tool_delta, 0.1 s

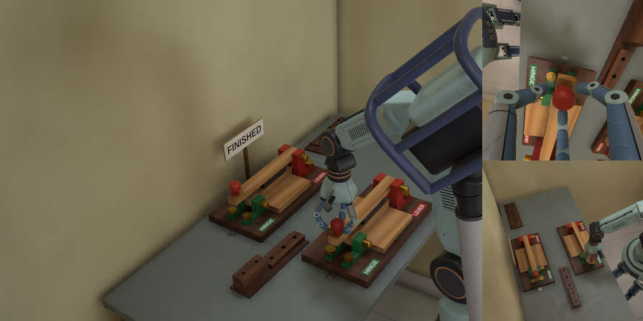R 164 992 1257, -2 100 0, -57 -1 82, 50, tips 0 -32 146, 29 17 146, -29 17 146. Base. Camera 1150, -5 52 85, 100 9 0

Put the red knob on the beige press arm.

R500500480t500499501i499500500m500500500 B500500500
